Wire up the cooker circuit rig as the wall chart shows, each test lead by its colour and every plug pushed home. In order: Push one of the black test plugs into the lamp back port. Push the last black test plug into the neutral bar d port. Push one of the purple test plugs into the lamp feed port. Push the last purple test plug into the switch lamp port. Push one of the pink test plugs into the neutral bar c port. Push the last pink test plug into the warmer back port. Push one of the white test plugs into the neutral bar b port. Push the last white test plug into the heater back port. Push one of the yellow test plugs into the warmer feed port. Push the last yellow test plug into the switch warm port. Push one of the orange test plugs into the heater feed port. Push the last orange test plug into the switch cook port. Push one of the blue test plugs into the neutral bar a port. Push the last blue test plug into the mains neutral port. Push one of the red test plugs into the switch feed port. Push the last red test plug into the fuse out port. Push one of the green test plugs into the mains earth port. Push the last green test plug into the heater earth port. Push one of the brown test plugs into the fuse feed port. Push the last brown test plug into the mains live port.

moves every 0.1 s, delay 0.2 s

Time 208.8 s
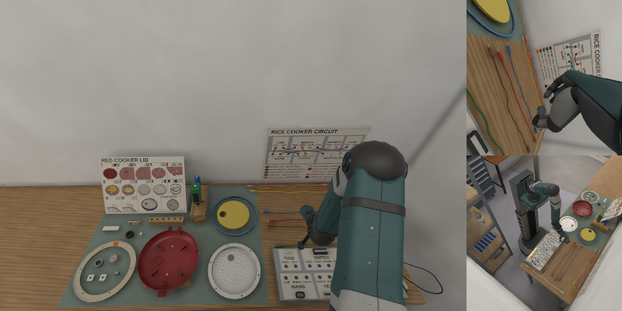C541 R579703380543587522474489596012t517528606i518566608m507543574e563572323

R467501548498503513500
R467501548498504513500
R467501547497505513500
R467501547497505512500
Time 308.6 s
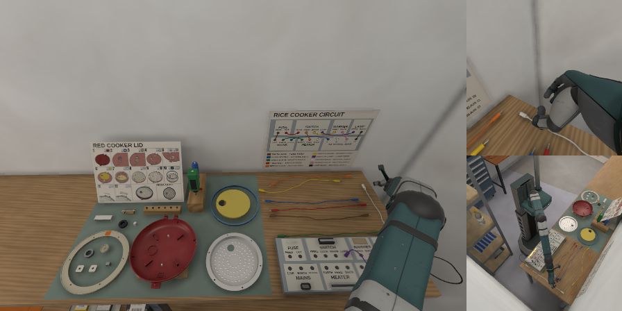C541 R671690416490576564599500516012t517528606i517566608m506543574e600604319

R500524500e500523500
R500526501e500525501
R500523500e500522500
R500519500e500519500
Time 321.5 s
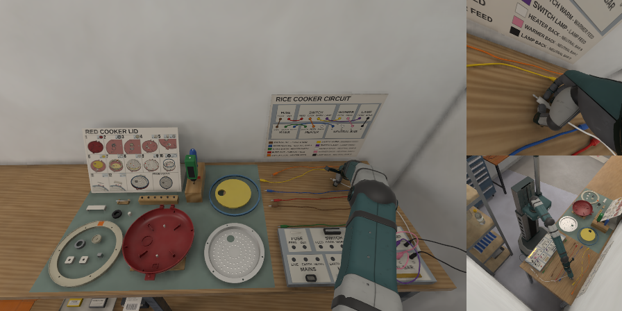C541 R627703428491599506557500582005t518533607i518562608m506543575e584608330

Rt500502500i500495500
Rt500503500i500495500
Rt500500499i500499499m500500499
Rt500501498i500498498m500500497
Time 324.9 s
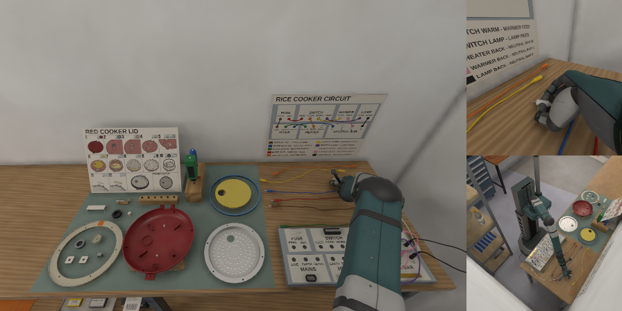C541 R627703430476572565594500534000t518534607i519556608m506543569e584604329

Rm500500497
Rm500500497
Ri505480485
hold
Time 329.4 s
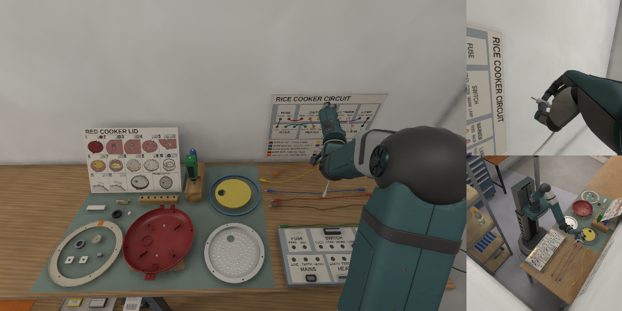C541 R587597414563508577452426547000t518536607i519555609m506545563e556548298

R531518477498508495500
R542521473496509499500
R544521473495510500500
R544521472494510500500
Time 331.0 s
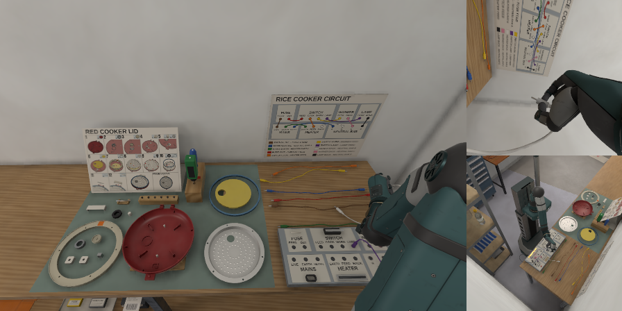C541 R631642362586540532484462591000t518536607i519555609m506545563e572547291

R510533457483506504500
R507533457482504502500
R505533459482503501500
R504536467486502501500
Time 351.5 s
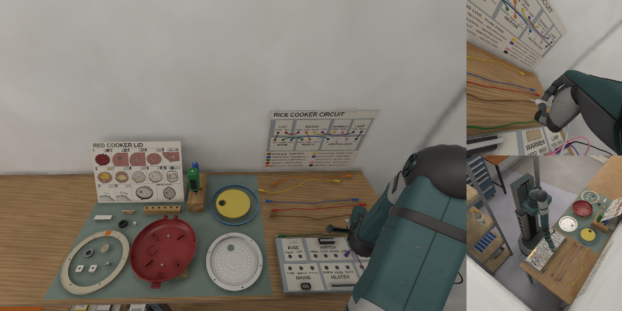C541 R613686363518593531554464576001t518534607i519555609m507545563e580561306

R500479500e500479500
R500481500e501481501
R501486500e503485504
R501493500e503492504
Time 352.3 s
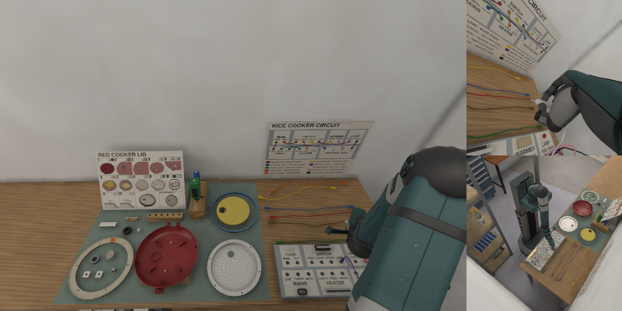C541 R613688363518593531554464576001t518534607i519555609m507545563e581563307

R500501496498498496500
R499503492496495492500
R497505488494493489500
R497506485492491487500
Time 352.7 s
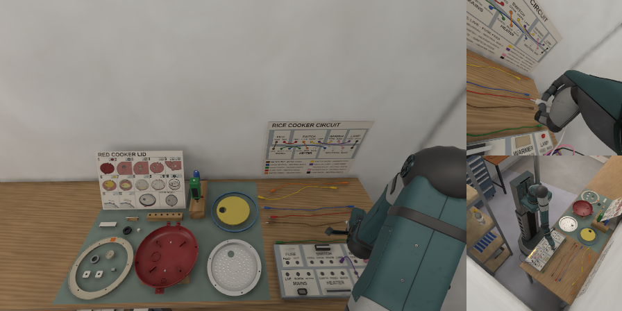C541 R613688362522593529549463579001t518534607i519555609m507545563e581563308

R497507484491491486500
R497507484492491486500
R497507484492491486500
R497507484492491485500
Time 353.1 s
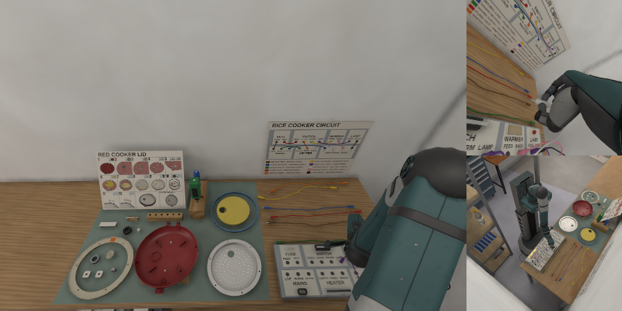C541 R612691355537590523532465588001t518534607i519555609m507545563e582565309

R497508484491491485500
R498508483491491486500
R498507483491491486500
R497507484492491486500
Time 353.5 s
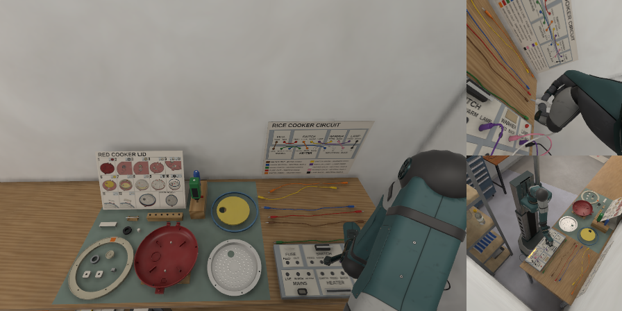C541 R612694348552583518512472595001t518534607i519555609m507545563e584568310

R497508484492491486500
R498508484491492485500
R498508483491492485500
R498510483491492486500
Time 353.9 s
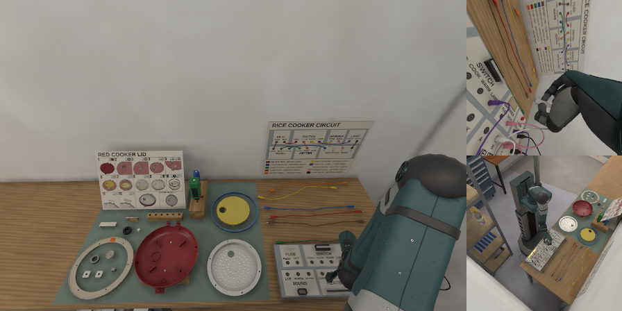C541 R611696341567573516495483598001t518534607i519555609m507545563e586573313

R498516484492492486500
R498524486492493487500
R499531491495496492500
R500533496498499497500
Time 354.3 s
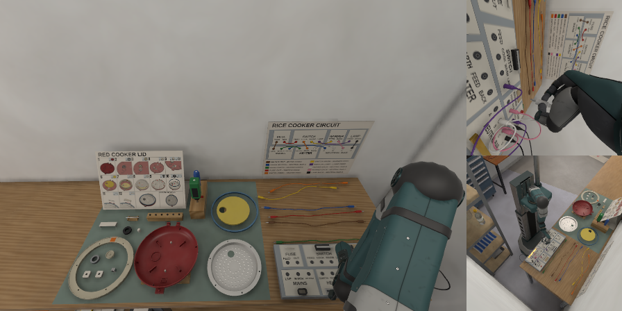C541 R610703335578560516482498598001t518534607i519555609m507545563e590583317

R500527498
R500519499
R499510500500500500500
hold
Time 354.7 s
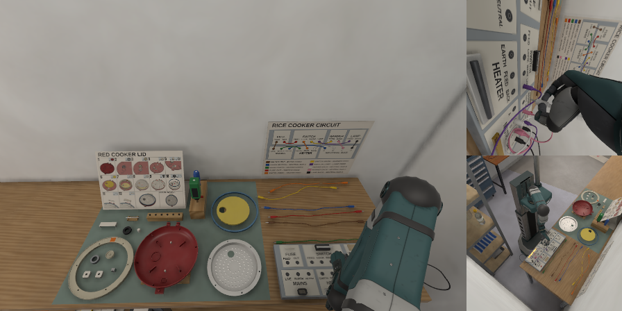C541 R610714333580558516481500598001t518534607i519555609m507545563e594597321

hold
hold
hold
R499508500500499499500
R499516501
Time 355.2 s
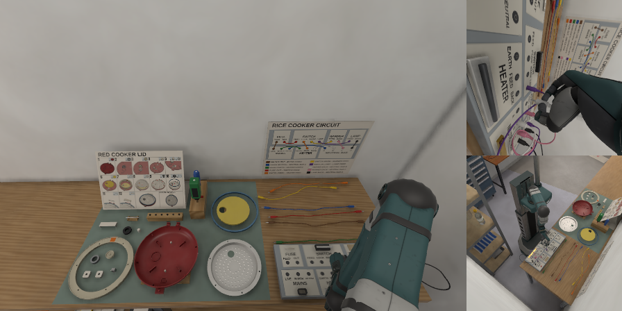C541 R610715334580558516480500598001t518534607i519555609m507545563e594597322

R499516501500499499500
R498512501500499499500
R498507501
R499504500
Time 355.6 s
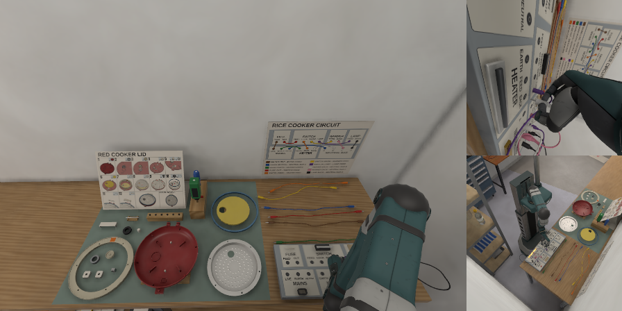C541 R610721334581557517479500598001t518534607i519555609m507545563e594605323

R500502500
R500502499
R499502499
R498501499
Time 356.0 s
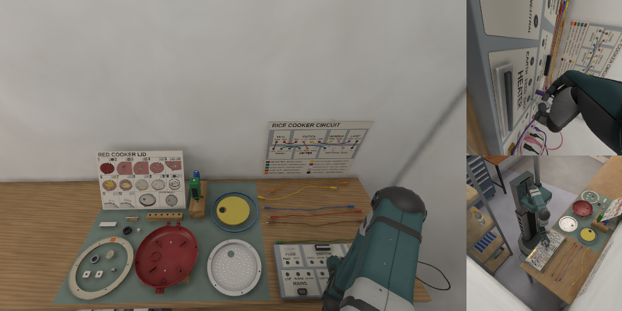C541 R610722334581557517479500598001t518534607i519555609m507545563e594606324

R498500498
R498500498
R498501498
hold
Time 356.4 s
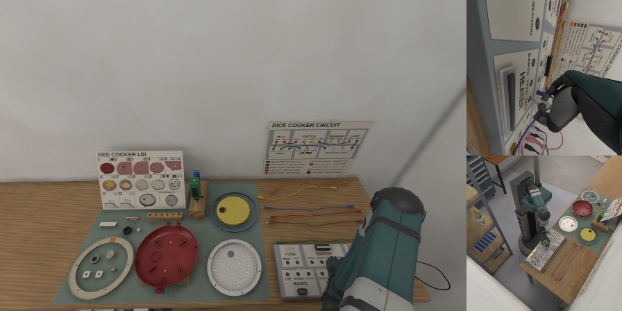C541 R609722333581557517479500598001t518534607i519555609m507545563e594607324

R500501500
R501502501
R501502501
R501502501t502513493i503488492
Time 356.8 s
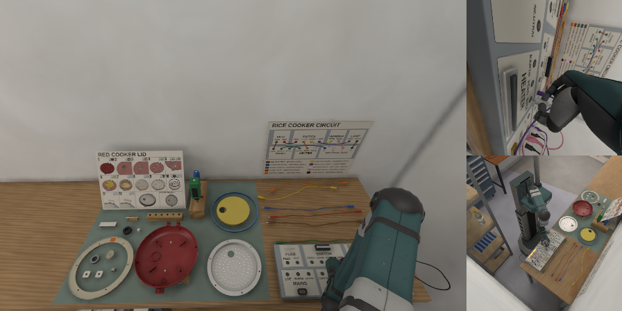C541 R609723333581557518479500598001t518535607i519555609m507545563e594607324

R501502501t503515492i503486491
R501502501t503517490i504484489
Rt503519489i504482488
Rt504521487i505481486
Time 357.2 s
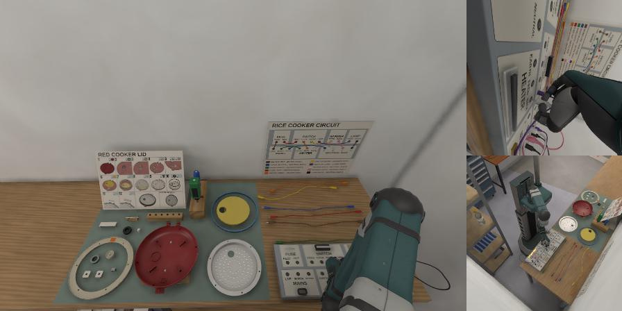C541 R609723334581557517479500598001t517535606i519555609m507545563e594607324

Rt504521486i505480485
hold
hold
R500495501
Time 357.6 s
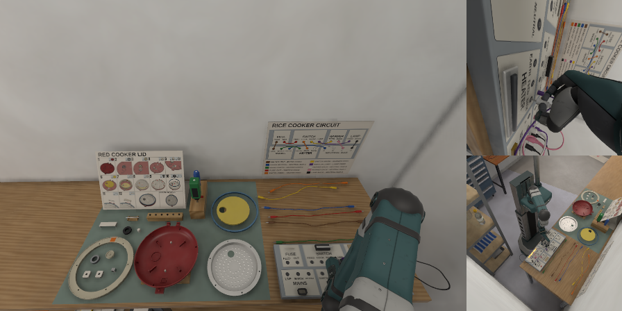C541 R609723334580557517479500598000t517535606i519555609m507545563e594607324

R501488501
R501485501t503520488i504481486
R500487500t502516491i503485490m500500499
R500492500t502511494i503488493m500500498
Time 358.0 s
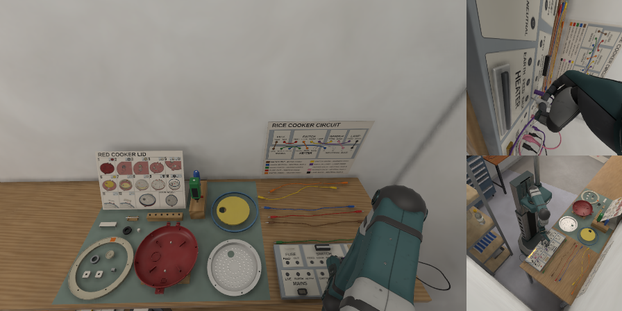C541 R609719334580557517479500598000t518535606i519555609m507545563e594603323

Rt501510494i502489493m500500499
hold
Rt501510495m500500501
hold
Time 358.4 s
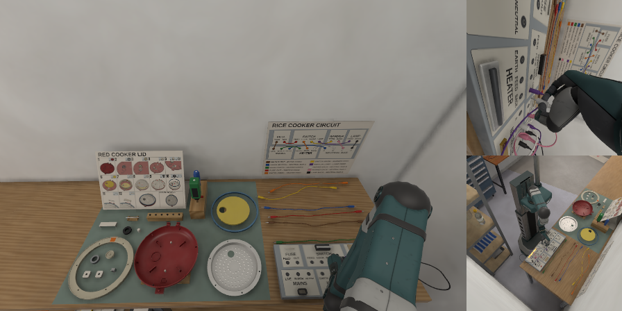C541 R609717334580557517479500598000t518535606i519555609m507545561e594601323

hold
hold
hold
hold
hold
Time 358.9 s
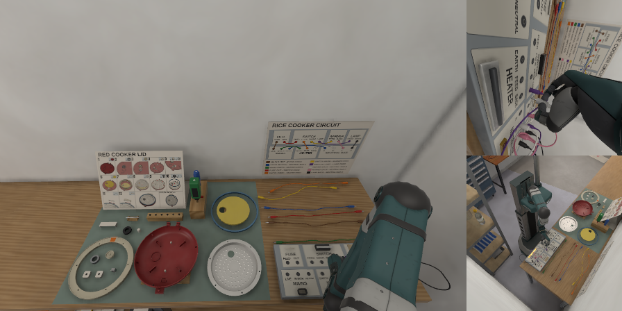C541 R609717334581557517479500598000t518535607i519555609m507545562e594601323

hold
hold
hold
R500503500501499496500
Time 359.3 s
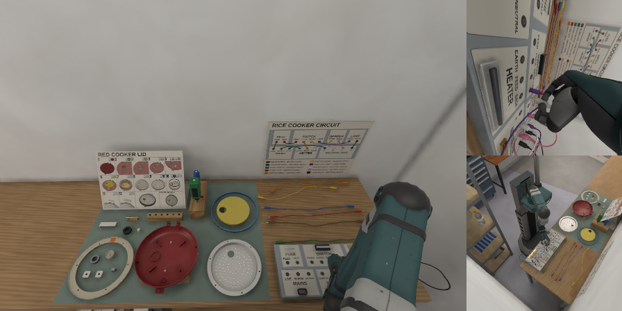C541 R609717334581557517479500598000t518535607i519555609m507545562e594601323

R500507500502497492500
R500510500503497490500
R501510500503497489500
R500508500502497491500
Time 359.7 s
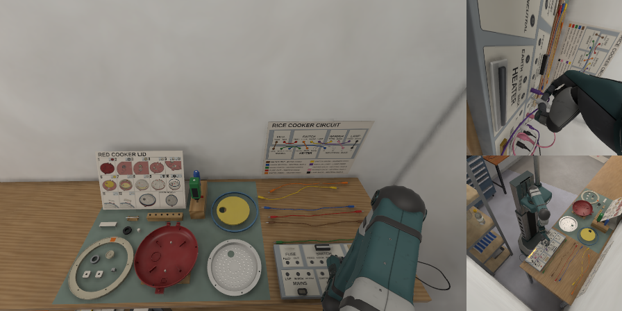C541 R609719334585549521476500597000t518535607i519555609m507545562e594609324

R500505500501498495500
R500503500
R500503500500500499500
R500503500
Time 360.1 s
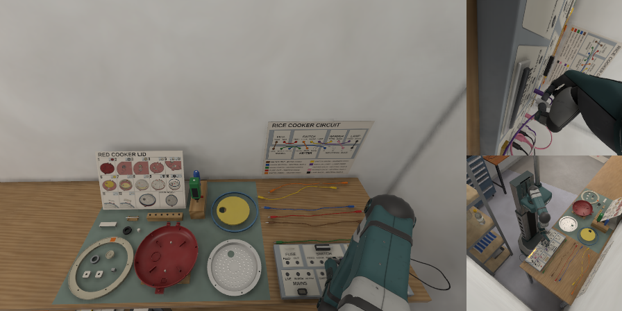C541 R610721334588541524473500596000t518535607i519555609m507545562e594616325

R499502499
R499501499
R498501499
R498501498
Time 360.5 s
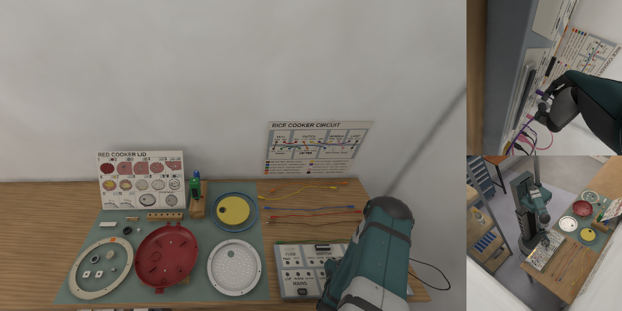C541 R609722334588540525473500596001t518535607i519555609m507545562e594617325

R498500498500500500500
R498501498
Rt502513493i502488492
Rt502515491i502486490
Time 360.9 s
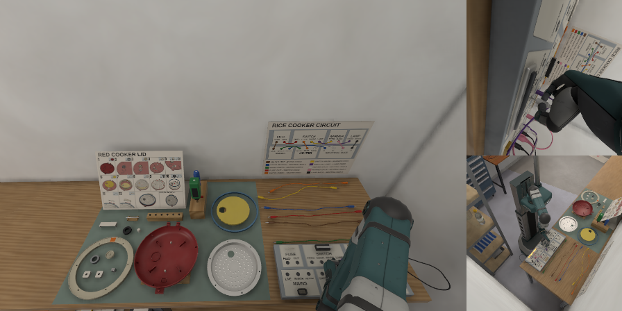C541 R609722333588540525473500596001t518535607i519555609m507545562e594618325

R500502499t503517490i503484489
R501502500t503515492i503486491
R501503501t503517490i503484489
Rt503518489i504482487
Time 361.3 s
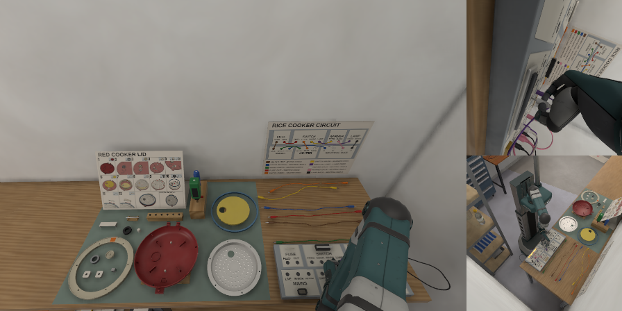C541 R609723333588540525473500596000t518535607i519555609m507545562e594618325

Rt503520487i504481485
Rt504521486i505480484
hold
hold
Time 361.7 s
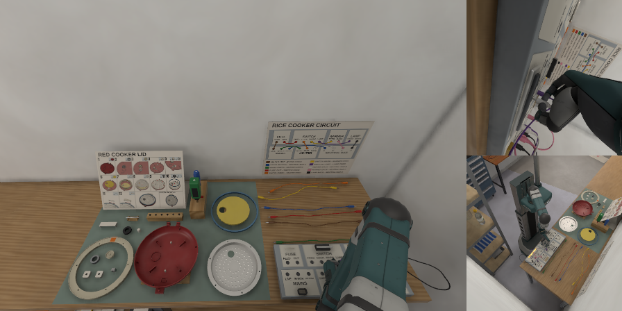C541 R609723333588541525473500596000t518535607i519555609m507545562e594618325

R501501500500501502500t503520488i504481486
R502502501499502505500t503516491i504485489m500500499
R502501500498503508500t502512494i502488492
R501501500498503510500t503513492i503487491
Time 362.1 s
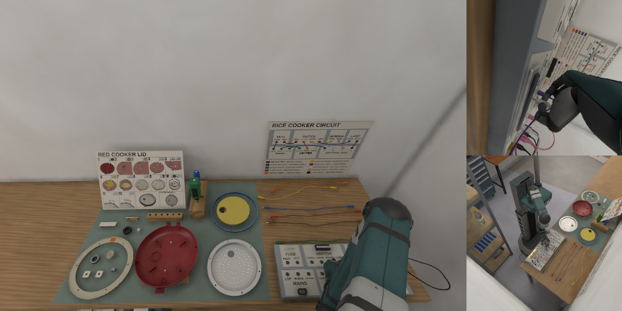C541 R609724334587543523474500597000t518535607i519555609m507545562e595617325

R500500499498504511500t502510495i502489493
R499500498497504511500t502512493i501487491m500500501
R499499499497504511500t502514492i503485490
R499499499497504510500t502516490i504484488
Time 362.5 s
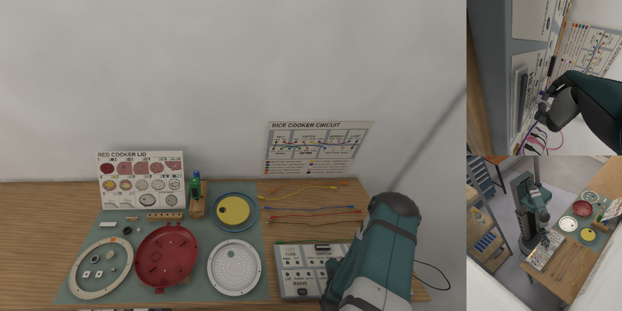C541 R609724333581556517479499598000t519535607i518555609m507545561e595610324

R498502498498503507500t502518489i504482487
R498505498t503520487i505480484
R498508498t503521487i505479484
R498510498
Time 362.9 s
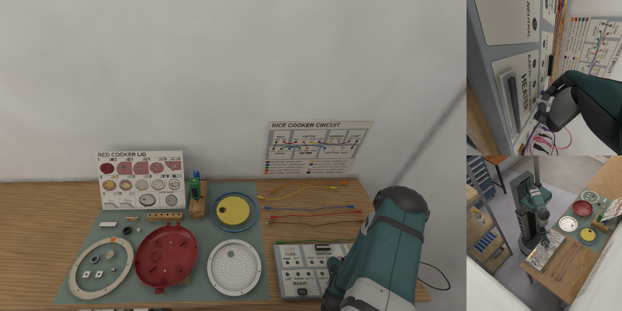C541 R609725333576564513483500599000t518535607i518556609m507545562e595605323

R498509498
R498507498
R498506498
R499504498
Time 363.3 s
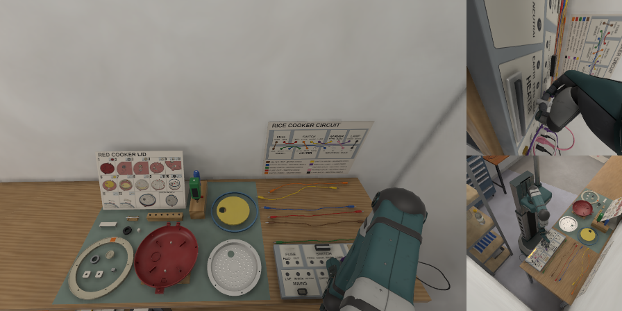C541 R609727333576564513483499599000t517536606i518556610m507545562e595607324

R499502498
R499501499
R499500499
R499499499
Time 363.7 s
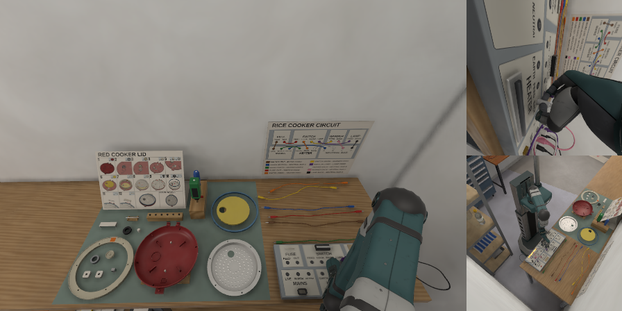C541 R609727333575565513483500599000t517536606i518556610m507545562e595607323

Rt504521486i505479483
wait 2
Rt502511494i503488493
R499500499t500499500i500499500
Rt500498500i500502500
Rt500495501i500504500
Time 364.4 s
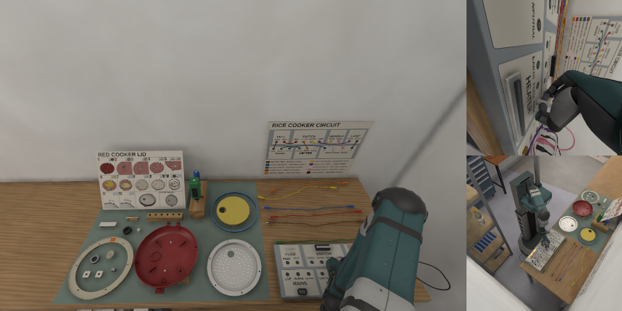C541 R609727333575564513483500599000t517535607i518556610m507545562e595606323

Rt500492498i499512498m500499503
R499500499t500492500i499512498m500498507
R491495498500498500500t500497500i499506498m500498507
R485489498500497500500m500499507
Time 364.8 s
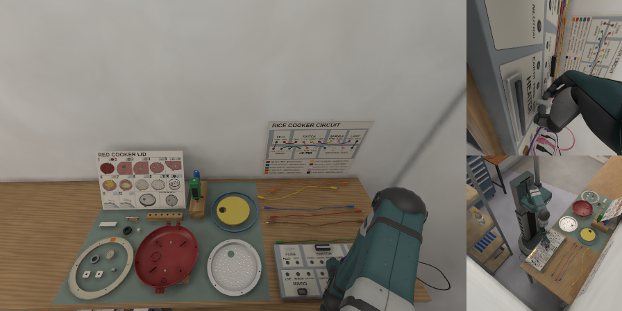C541 R609727333575565513483500599013t517528606i517566609m507544565e595606323

R488477502501497499500i500498500m500500505
R495466507501498499500m500500504
R503459511500499500500i500499500
R507456513
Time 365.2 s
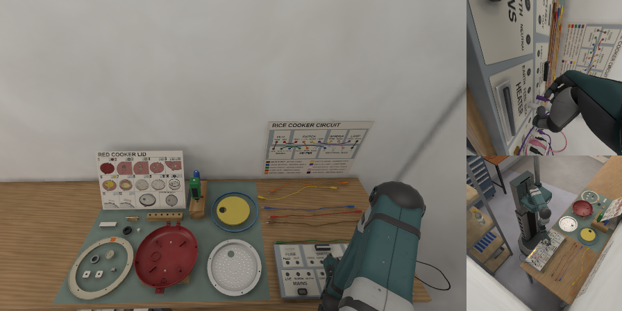C541 R604718334575564516479500598012t517528607i517567608m507543573e591598324

R508455515500500501500
R506456519501500502500
R497463527502500507500
R487472535503500512500
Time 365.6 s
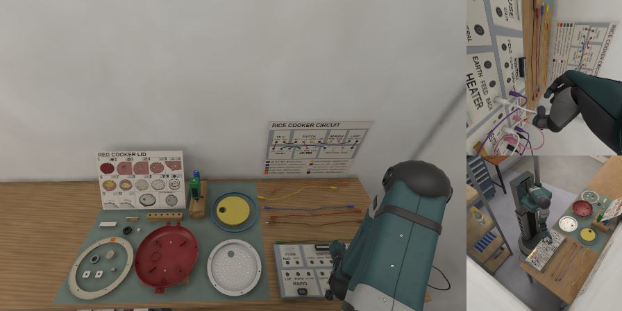C541 R607699340574565517479499598012t517528607i517566608m507543574e585575316

R476484540504501516500
R469494542504502519500
R466500543503502520500
R465502544503503520500
